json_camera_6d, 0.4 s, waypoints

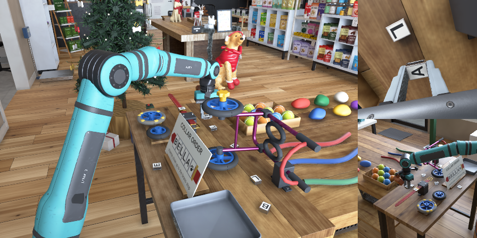R 131 -18 1295, 1 90 44, -99 8 -13, 31. Camera 598, -1 -90 -44
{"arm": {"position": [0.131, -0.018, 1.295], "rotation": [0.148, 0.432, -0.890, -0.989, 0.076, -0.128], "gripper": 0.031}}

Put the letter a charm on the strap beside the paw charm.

{"arm": {"position": [0.078, -0.114, 1.328], "rotation": [0.189, 0.430, -0.883, -0.982, 0.093, -0.165], "gripper": 0.000}}
